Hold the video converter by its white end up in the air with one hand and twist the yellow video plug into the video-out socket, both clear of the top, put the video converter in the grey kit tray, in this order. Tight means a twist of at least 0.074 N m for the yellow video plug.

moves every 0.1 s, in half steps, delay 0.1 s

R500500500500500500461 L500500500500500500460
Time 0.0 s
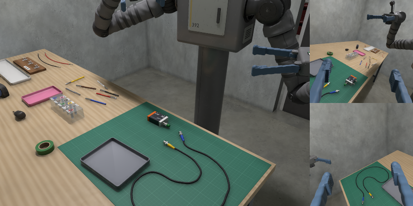C532 R495538470532529410406504467124e435580571 L579575432406507533532487594124e652628470

R501512496504498501500 L490508499497502494460
R504532493510496504500 L476522496494506483460
R504560484518492507500 L459538493491510472500
R504584479523490508500 L448554488488514463460
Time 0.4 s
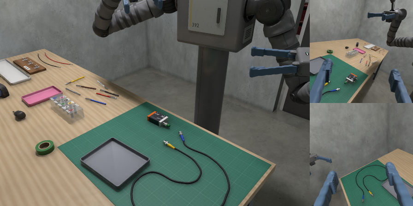C532 R495541469533532411406503466090e435579571 L577576432407511535533488593113e653627468

R501610470526486511500 L440570487487516459460
R500630466528484511500 L435584484484518456460e522446421
R498642465528484511500 L428596483484520456460e507446418
R497648463527484510500 L421606478484522459460e490450415
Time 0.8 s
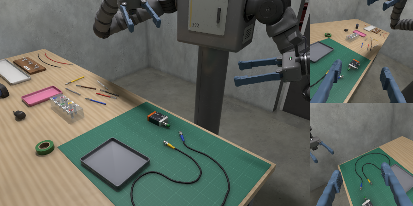C532 R495557464537546419408503460085e435581571 L567587429416534542539486591079e658619458

R497652466524482510500 L415610476487522465468e471458418
R500652469521482510500 L408610474488522472500e451468424
R505654474520480511500 L401606473490520479500e433482434
R511654477519480510500 L395602473490520485500e419492443
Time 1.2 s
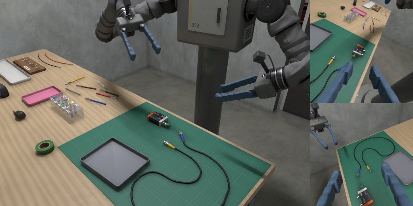C532 R495584458543559431413505450085e438588570 L552606425431552550549484586036e652611442

R518654484517478511500 L391596475490518493500e407502455
R525652488516478510500 L385592477492518500500e401508465
R535650495513476510500 L382590480492516506500e395514476
R544648498510474510500 L380588483493516510500
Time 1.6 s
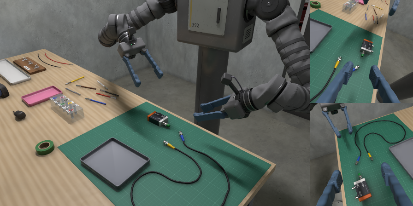C532 R499608456547567442420505440085e442594567 L535621421438556555558486580036e637612435

R547640501506474511500 L385584489493514516500
R547628498503474511500 L395578496495514520500
R540608497502476510500 L414570503495512523500
R532588492499480507500 L432560507495510523500
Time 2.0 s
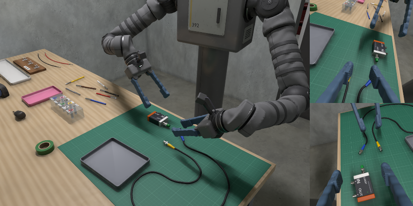C532 R505627456551571450428503431085e445599566 L520632420438552558565492576036e625613434

R521560493497486506500 L453546508496506518500
R514536497
hold
hold
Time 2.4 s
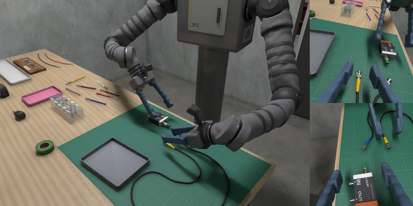C532 R509637455552571454434500425085e448602563 L512639421435548560568500573036e618616436

L499500501
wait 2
R503512497 L496512504
R507532493 L492532509e489512514
R510546490500498500500 L487544513500498500500
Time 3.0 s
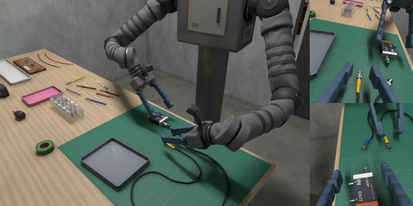C532 R509638455552572454434500425085e448603563 L512640421435548559568500574036e617617437

R510548490 L487546513
R510538493 L490538510
R507528496 L492528506
R506518497 L496518504
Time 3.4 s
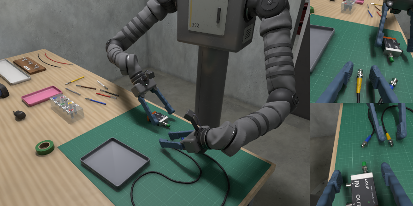C532 R510644453553571454434500425085e450605562 L510646423435547559567500574036e616619439

hold
R501504499
R500502500500500500460 L500504500499500499464
R500500500500500500460
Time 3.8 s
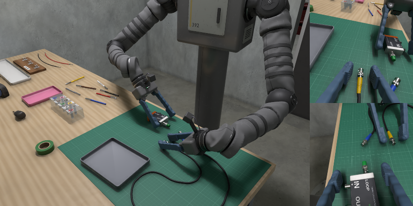C532 R511646453553572454434500425085e451606562 L510648423435547559567500574036e615619440

R500500500500500500460
R500500500500500500460
R499500499500500500460
R499500499500500500490
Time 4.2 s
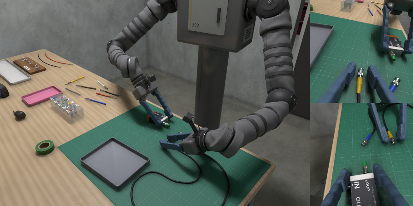C532 R511646453553572454434500425049e451606562 L510648423435548559567500574013e615619439

R499500499500500500490
R499500499500500500490
hold
R500500500
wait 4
R494484494507508498500 L496486499513492493500
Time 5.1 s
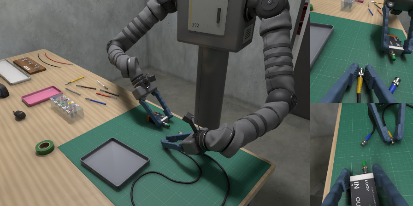C532 R511646453553572454434500425049e451606562 L510648423435548559567500574012e615619439

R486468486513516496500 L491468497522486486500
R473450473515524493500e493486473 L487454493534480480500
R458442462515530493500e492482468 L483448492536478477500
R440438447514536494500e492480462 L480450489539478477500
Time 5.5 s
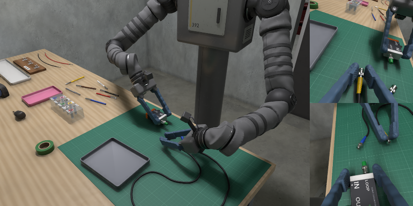C532 R509642451551573454428506431049e450605560 L508644423434546560561487578012e614619439

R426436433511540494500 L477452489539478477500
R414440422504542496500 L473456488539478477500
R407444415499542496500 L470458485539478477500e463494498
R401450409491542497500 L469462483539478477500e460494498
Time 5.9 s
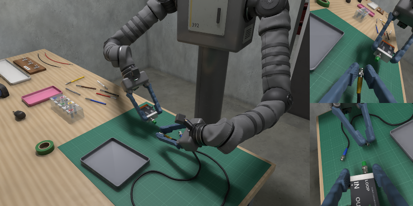C532 R497632440543574448416512447049e449602554 L505636421432541561548462579012e610618438

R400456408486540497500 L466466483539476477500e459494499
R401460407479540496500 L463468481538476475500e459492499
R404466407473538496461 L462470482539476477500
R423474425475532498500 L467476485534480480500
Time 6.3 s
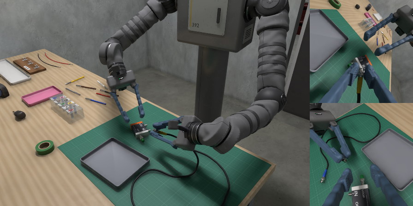C532 R480624424531568433406511468039e450601548 L499630418430537561530438572012e602616438

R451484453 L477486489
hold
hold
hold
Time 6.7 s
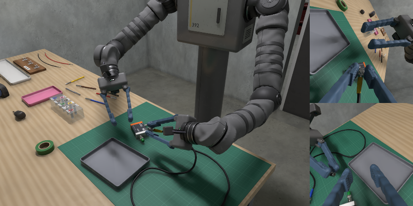C532 R474622418525562426403509476039e452603547 L496628416428535560523430568012e600615437

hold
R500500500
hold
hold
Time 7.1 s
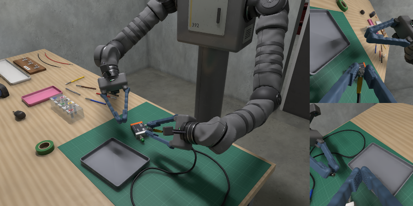C532 R474622418524562426403509476000e452603547 L496628416428535560523430568012e600615437

R512508514504496501540
R522518529507494504540
R537532550511490508540
R548542563513486510540
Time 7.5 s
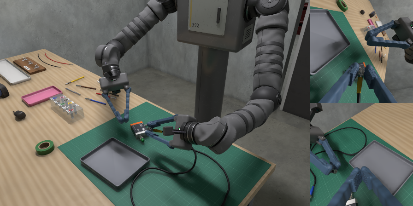C532 R476624420525564427404508474000e452603548 L496628416428535560523430568012e600615437

R553548569514484511540
R555552567514484514540
R550552554511486514540
R540550539510486513526
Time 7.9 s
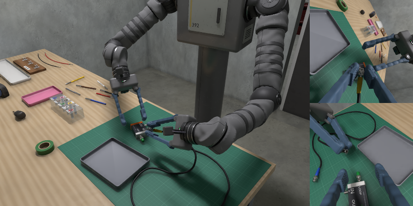C532 R484631431526571434406504467072e450603553 L496628416428535560523430568012e600615437

R526538522507490510500
hold
hold
hold
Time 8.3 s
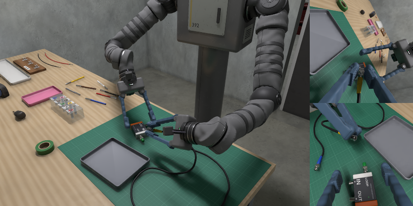C532 R488637434525574438407500462085e450603554 L496628416428535560523430568012e600615437

hold
R503520494
R506540489
R507552487
R507548487
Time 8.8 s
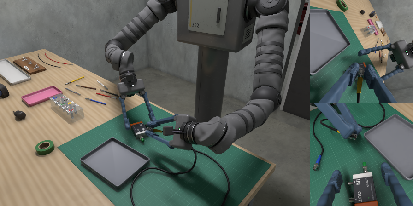C532 R488639434525574438407500462085e451604554 L496628416428535560523430568012e600615437

R504534490
R501524493
R501514496
hold
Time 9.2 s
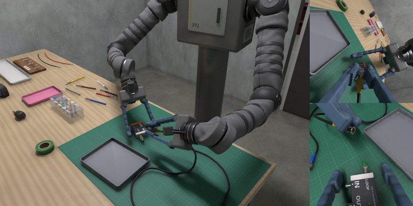C532 R489646432525574438407500462085e454607553 L496628416428535560523430568012e600615437

hold
R500500500500500500460
R500500500500500500460
R500500500500500500460
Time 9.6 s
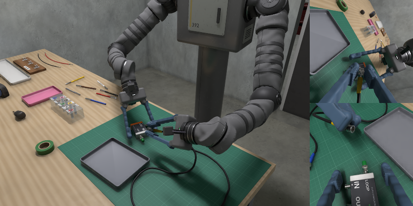C532 R489646432525574438407500462085e454607553 L496628416428535560523430568012e600615437

hold
R500500500500500500460
R500500500500500500460
R500500500500500500490
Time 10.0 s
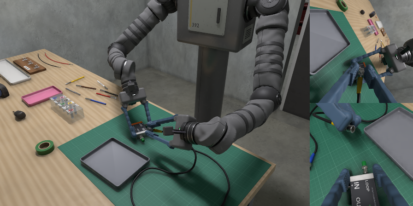C532 R489646432525574438407500462049e454607553 L496628416428535560523430568012e600615437

R500500500500500500490
R500500500500500500490
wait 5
R494480494497506497500 L499482499506496491500
R487460487491512494500 L497466497513492484500
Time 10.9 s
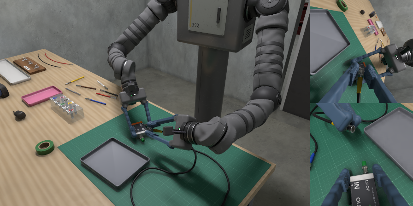C532 R489646432525574438407500462049e454607553 L496628416428535560523430568012e600615437

R476434473483518492500 L494452494519486477500
R464422459479524490500 L491454492524484473500
R445414438472528489500 L489466489528480471500
R431416422467532488500e527522484 L486480486531478474500
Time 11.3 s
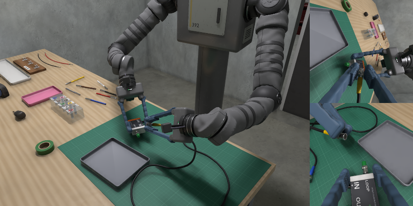C532 R485637427522568430404501471049e454607554 L495622415428538559509421561012e599614436

R420426411463532486500 L481496485534478477500
R418436406460532484500 L477510483537476480500
R424446406457530484500 L471522483539476485500
R435452412457528484500 L466526483541476490500e464512526
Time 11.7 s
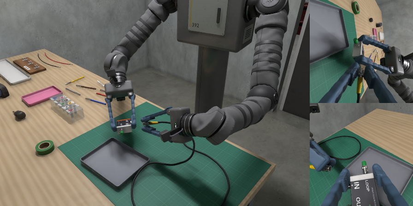C532 R473625413514552415401506487049e458611550 L492621413426536557492411546012e596613436

R457460424455526484500 L462526485541478495500
R475466440457524484500 L457520489540480499500
R491478463467518488500 L460514495528486500500
L463508498
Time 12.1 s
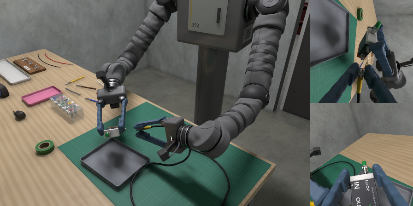C532 R467618401505528404401514499049e470619545 L485625411420524555485403521012e589615441

L472504498
L477504500
R501498499 L487502499500498500500
hold
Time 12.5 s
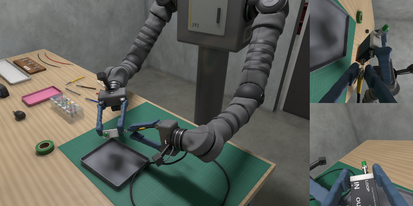C532 R466618400503524403401515501049e473621544 L481626410419523554485403519012e586613441

L497500500
hold
hold
L496498501501502499500
L492498500503504497500
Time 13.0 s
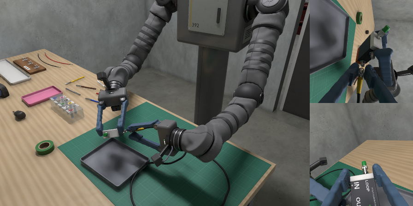C532 R467618400503524403401515501049e473621544 L481626410419523554485403519012e585613441

L489498500
L487500499
L489502500
L489502500
